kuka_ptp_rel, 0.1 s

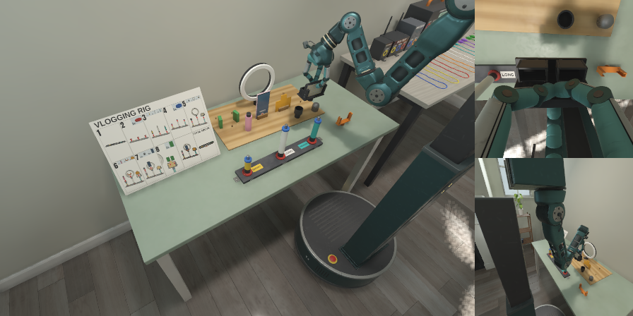R joints -12 10 130 30 -108 149, 398 120 261, 0 -1 -100, -50 -87 1, 6, tips 0 -5 148, 6 3 149, -19 11 152. Torso joints 772. Base. Camera -229 865 846, 56 -34 -76, -51 -86 0

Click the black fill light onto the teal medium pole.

GRIP(45.0)
SET_torso({t1 8.6})
